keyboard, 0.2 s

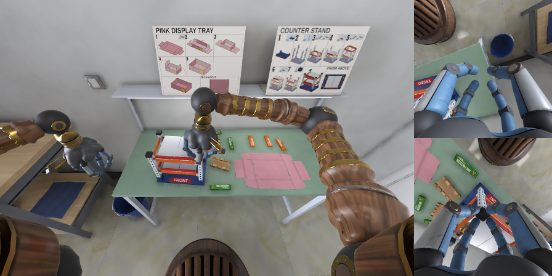R -32 508 378, -8 100 1, -99 -8 7, 29, tips 0 -24 178, 24 0 178, 0 25 178, -25 0 178. L -516 581 360, 0 100 0, -91 0 -42, 35, tips 0 27 179, 28 0 179, 0 -27 178, -28 0 179. Base. Head 0 46. Camera 767, 0 72 69, 100 0 0

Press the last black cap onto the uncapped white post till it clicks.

R> r7 z2 thumb 0 -1 0 index 1 0 0 middle 0 1 0
